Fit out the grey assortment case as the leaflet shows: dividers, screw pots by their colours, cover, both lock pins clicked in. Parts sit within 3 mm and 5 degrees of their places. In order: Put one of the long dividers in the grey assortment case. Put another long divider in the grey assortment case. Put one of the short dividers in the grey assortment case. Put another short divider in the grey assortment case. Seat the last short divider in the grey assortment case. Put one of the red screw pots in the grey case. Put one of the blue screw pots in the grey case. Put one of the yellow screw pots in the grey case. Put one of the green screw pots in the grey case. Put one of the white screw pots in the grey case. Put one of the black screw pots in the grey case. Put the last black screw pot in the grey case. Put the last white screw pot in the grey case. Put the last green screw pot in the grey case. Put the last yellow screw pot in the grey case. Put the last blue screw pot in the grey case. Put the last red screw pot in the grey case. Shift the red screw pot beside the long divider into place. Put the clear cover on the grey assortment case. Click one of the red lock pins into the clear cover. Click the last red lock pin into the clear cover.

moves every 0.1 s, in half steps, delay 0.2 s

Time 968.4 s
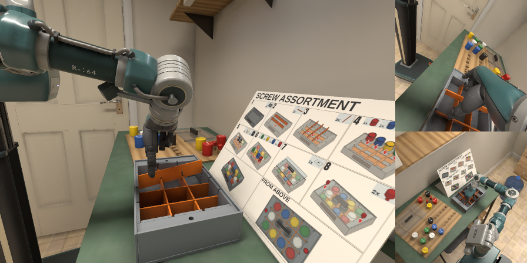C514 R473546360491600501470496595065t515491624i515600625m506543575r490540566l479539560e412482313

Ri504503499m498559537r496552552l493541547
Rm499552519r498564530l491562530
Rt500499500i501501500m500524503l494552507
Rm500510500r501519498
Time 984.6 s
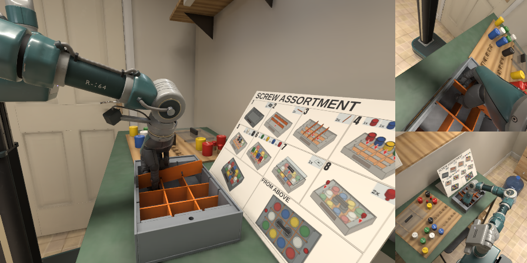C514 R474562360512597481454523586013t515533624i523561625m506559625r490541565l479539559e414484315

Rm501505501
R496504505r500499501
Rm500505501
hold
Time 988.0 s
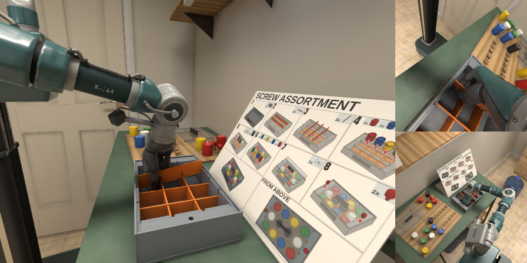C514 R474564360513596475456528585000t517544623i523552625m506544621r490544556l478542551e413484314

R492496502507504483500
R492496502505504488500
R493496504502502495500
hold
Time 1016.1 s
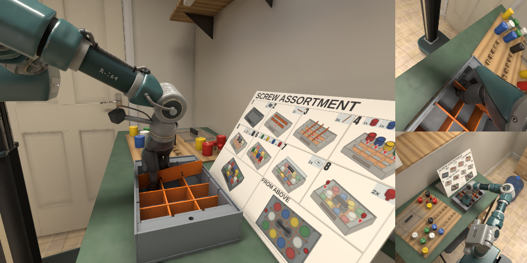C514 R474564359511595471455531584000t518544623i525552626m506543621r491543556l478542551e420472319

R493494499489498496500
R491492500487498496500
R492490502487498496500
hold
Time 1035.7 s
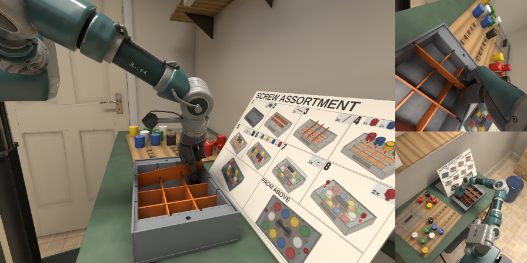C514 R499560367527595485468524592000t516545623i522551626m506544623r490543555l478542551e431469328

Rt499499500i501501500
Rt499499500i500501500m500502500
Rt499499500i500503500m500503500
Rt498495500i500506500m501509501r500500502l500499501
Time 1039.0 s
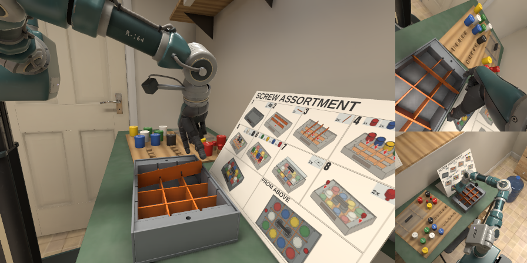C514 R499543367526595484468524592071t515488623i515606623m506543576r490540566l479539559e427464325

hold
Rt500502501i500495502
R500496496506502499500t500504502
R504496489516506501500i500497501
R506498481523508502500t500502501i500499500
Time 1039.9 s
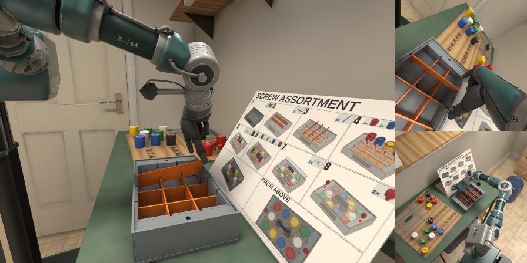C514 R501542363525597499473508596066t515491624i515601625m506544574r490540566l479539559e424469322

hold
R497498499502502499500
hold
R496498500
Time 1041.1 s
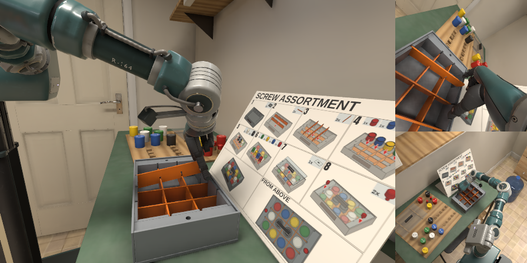C514 R503551361525597508477498597066t515492624i515601625m506544574r490540566l479539559e427472324

hold
hold
hold
hold
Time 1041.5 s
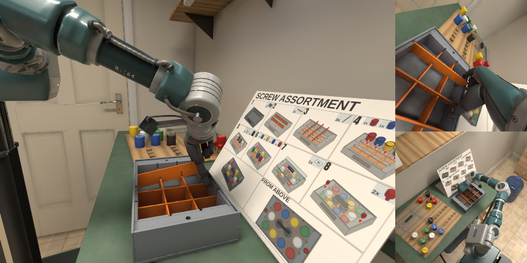C514 R503553361525597508476498597066t515492624i515601625m506544574r490540566l479539559e427473324

R496502502
R496508502
R498510501
R498510501
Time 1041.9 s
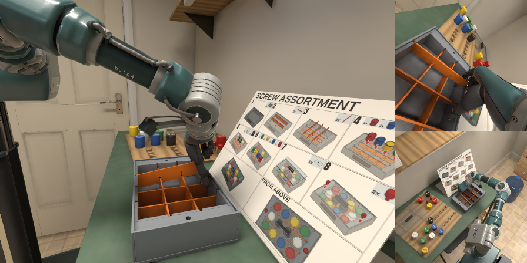C514 R503554361525597508476498597066t515492624i515601625m506544574r490540566l479539559e428473325

R497512499500500500500
R497516499
R497522499
R497526499
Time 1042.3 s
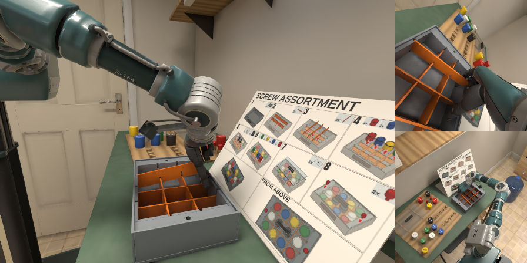C514 R503555361525596509476497597066t515492624i515601625m506543574r490540566l479539559e429473326

R499530498
R500534496
R500534496m500500502
Rm500500503
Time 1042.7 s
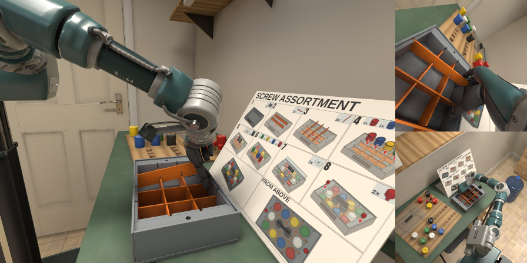C514 R503555362526596512476495597066t515492624i515601625m506543573r490540566l479539559e430474326

hold
R500534496m499501503
Rm499501503
Rm499501504
hold
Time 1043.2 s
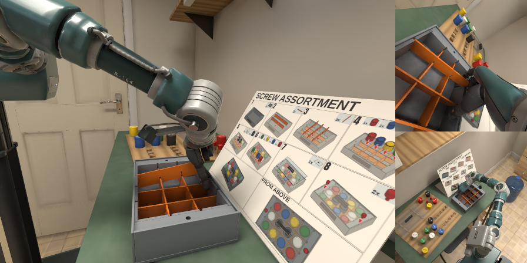C514 R503555362526596512476494597066t515492624i515601625m506543573r490540566l479539559e430474326

hold
hold
hold
Rm500501504
hold
hold
hold
hold
hold
Rm500501505
hold
hold
hold
Rm499502504
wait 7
Rm499501503
hold
Rm500501503
hold
hold
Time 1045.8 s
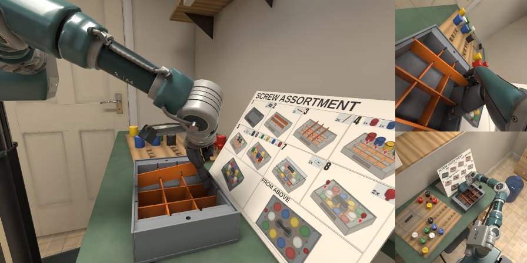C514 R503555361526596512476494597066t515492624i515601625m506543574r490540566l479539559e430474327

hold
hold
hold
hold
hold
hold
hold
hold
hold
hold
hold
hold
hold
hold
Rm499501504
hold
hold
Rm500501504
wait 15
Rm500501504
hold
hold
hold
hold
hold
hold
hold
hold
hold
hold
hold
hold
hold
Rm500502503
hold
hold
Rm499501504
hold
hold
hold
hold
hold
hold
hold
hold
Rm500500504
hold
hold
hold
hold
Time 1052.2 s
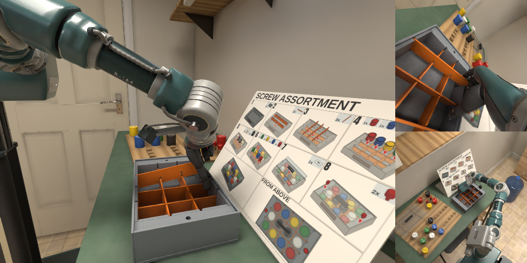C514 R504555361526596512476494597066t515492624i515601625m506543574r490540566l479539559e430474326

hold
hold
hold
Rm499501504
hold
hold
Rm500502504
hold
hold
hold
hold
hold
hold
hold
Rm500501503
hold
hold
hold
hold
hold
hold
hold
hold
hold
Rm499501504
hold
hold
hold
hold
hold
hold
hold
hold
hold
hold
hold
hold
hold
Rm500501503
hold
hold
hold
hold
Rm500501504
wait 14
Rm499501504
hold
hold
hold
hold
hold
hold
hold
hold
hold
hold
Rm500501504
hold
hold
hold
hold
hold
hold
hold
Rm500502503
hold
hold
Rm500501504
hold
hold
hold
hold
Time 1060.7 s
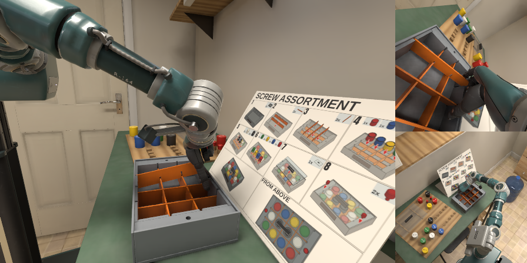C514 R503555361526596512476494597066t515492624i515601625m506543574r490540566l479539559e430474326

hold
Rm499501504
hold
Rm499500504
hold
hold
hold
hold
hold
hold
Rm500501504
hold
hold
hold
hold
Rm499502503
hold
hold
hold
Rm500501504
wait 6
R497526499
R496518497
R496510497m500501504
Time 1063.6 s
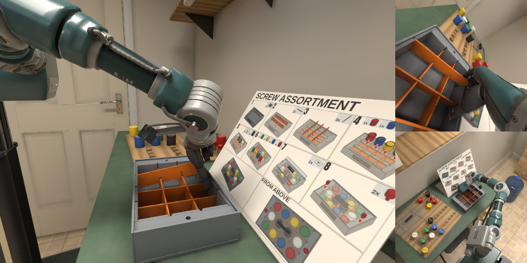C514 R503555361526596512476494597066t515492624i515601625m506543574r490540566l479539559e430474326

R496500500
R496492502
R495486503m500500501
R495486503m500500499
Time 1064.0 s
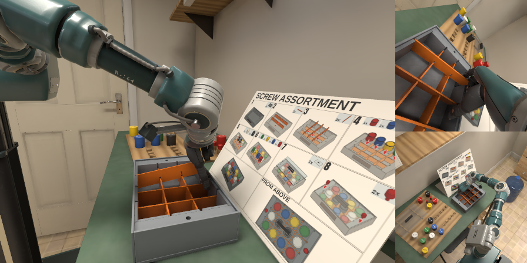C514 R503555361525596510476496597066t515492624i515601625m506544577r490540566l479539559e428473325

Rm500499497
hold
hold
Rm500500499
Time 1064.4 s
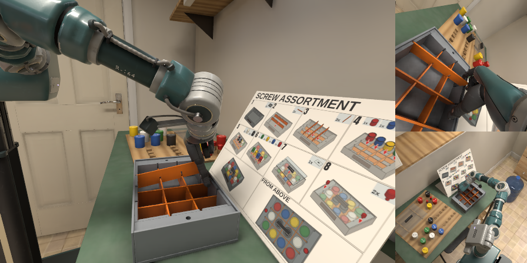C514 R503553361525597508476498597066t515492624i515601625m506544576r490540566l479539559e428472325

hold
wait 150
R496504502
R496510502
R496516502
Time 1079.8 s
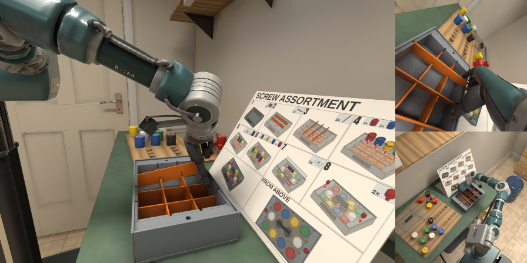C514 R503553361525597508476498597066t515492624i515601625m506544575r490540566l479539559e428472325

R496518502
R497522499
R497530499
R498532496
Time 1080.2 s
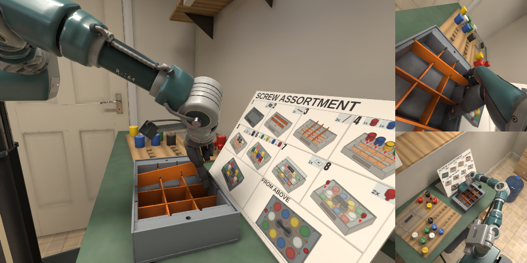C514 R503555361525596509476497597066t515492624i515601625m506543574r490540566l479539559e429473326

R498530496
R497520495
R497508495m500501503
R495500496
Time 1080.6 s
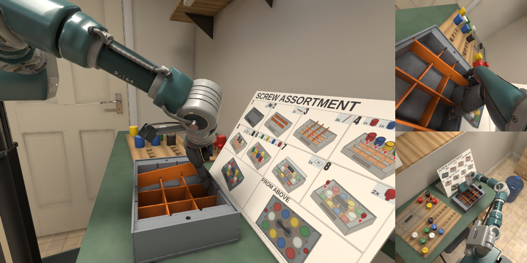C514 R503555362526596511476495597066t515492624i515601625m506543573r490540566l479539559e429473326

R496494497
R496502502
R497512504m499499500
R495522503
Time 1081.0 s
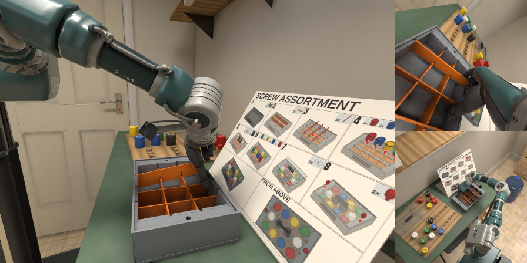C514 R504555361525596509476497597066t515492624i515601625m506544575r490540566l479539559e429473325

R496530502
R496532497496500502500
R495530496m500501502
R495520496e505496506
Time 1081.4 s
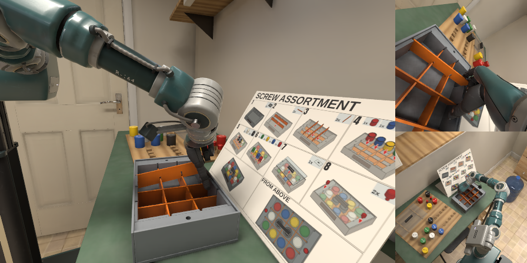C514 R504555362526596511476495597065t515492624i515601625m506542573r490540566l479539559e430473326

R495508496m500502502
R494500496
R495494498m500501502
R494502501
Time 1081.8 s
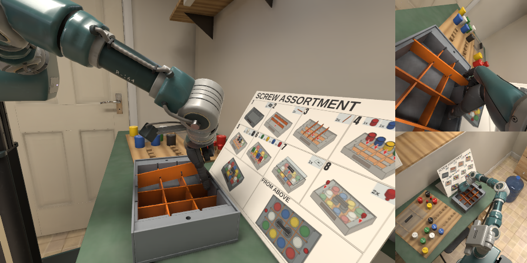C514 R504555361525596510476496597066t515492624i515601625m506544574r490540566l479539559e429472326

R495512503
R496522502m500499500
R496530502
R497532499m499500501
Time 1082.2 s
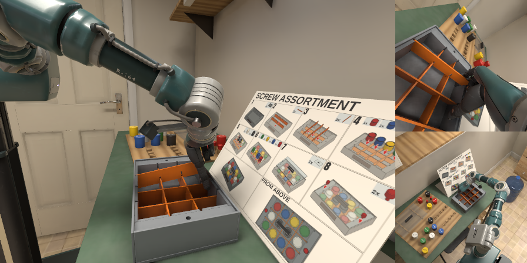C514 R503555361525596510477496597066t515492624i515601625m507544574r490540566l479539559e429472326

R497530495
R497520495
R495508494m499501502
R494496496
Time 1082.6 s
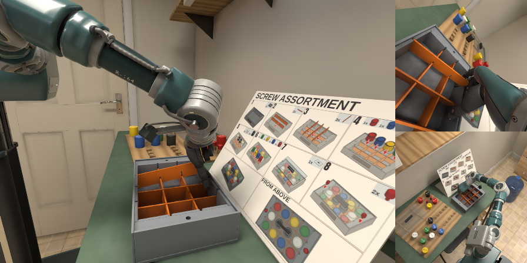C514 R504555362526596511476495597066t515492624i515601625m506543573r490540566l479539559e430473327

R495486498m500501502
R494484501
Rm501500500
hold
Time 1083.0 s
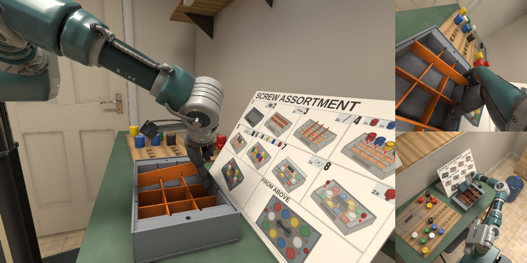C514 R504554361524597509476497597066t515492624i515601625m506544575r490540566l479539559e428472325

Rm500499499
hold
hold
R496504502
R496510502
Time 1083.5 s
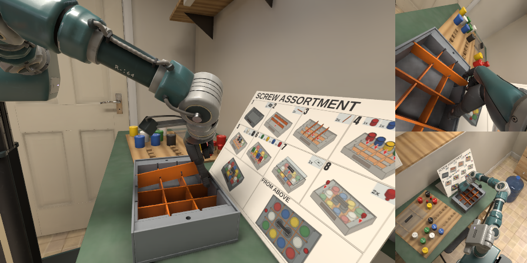C514 R503553361524597508477497597066t515492624i515601625m506543575r490540566l479539559e428472325

R498516501
R497518499
R496522497
R496528497
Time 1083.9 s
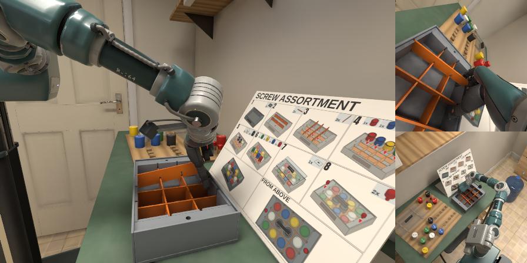C514 R503555361525596509476497597066t515492624i515601625m506543574r490540566l479539559e429472326

R496530500
R495530503m500501501
R495528503m500501502
hold
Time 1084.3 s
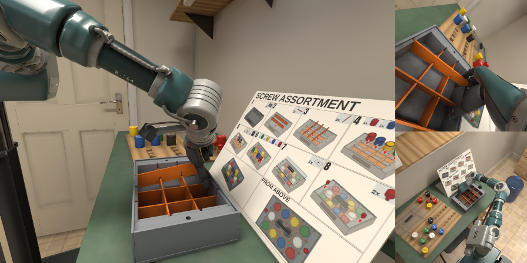C514 R503555362526596511476495597066t515492624i515601625m506542572r490540566l479539559e429473326

R496528500
Rm499501504
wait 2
R497528495m499502505
R499528489
R500528487m499503505
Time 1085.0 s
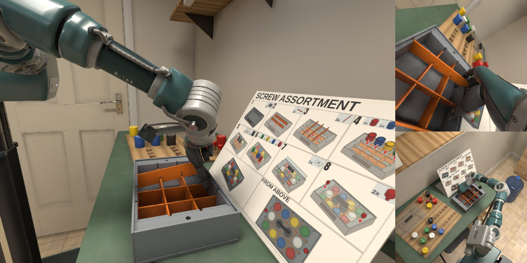C514 R503555362526596512477494597065t515492624i515601625m506542572r490540566l479539559e429473326

R500528487
R499528489
R498528492
Rm500500502
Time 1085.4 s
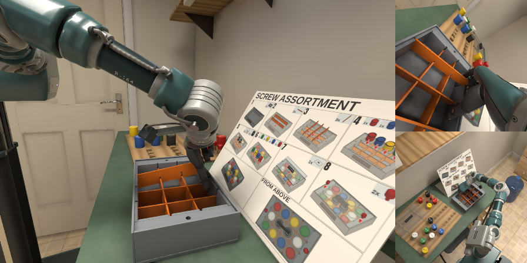C514 R504555360526596512476494597067t515492624i515601625m506545576r490540566l479539559e430473326

hold
Rm500499501
Rm500498500
R498528496
R496528502
